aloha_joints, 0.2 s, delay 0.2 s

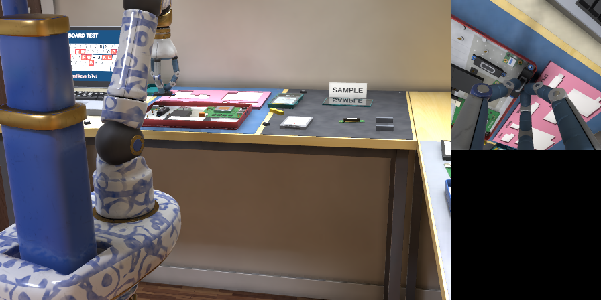R joints 2 20 32 84 -10 80 14, 484 174 869, -2 0 -100, 96 29 -2, 5, tips 0 -18 146, 3 4 145, -8 4 143. Torso joints 281. Base. Camera -1002 -907 1261, 82 48 -31, 50 -87 -3
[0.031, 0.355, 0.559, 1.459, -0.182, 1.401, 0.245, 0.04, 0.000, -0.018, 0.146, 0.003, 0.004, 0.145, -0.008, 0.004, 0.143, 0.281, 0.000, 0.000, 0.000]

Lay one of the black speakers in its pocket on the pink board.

[-0.083, 0.599, 0.521, 1.166, -0.287, 1.451, 0.265, 0.00, 0.000, -0.006, 0.140, -0.011, -0.007, 0.133, 0.004, -0.003, 0.135, 0.281, 0.000, 0.000, 0.000]
